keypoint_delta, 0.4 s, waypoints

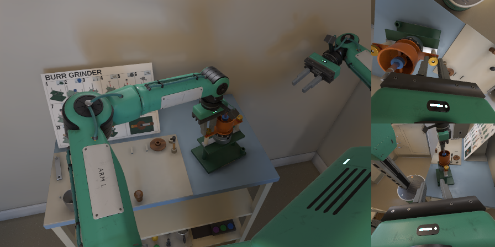R 417 538 729, -75 47 -46, -52 -1 85, 36. L 95 661 622, 0 100 1, -85 0 -53, 24. Base. Camera 841, 2 71 70, 100 -3 0

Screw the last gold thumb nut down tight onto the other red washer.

R500500500500499499500499499 L501499500516500528479500468 B500500500
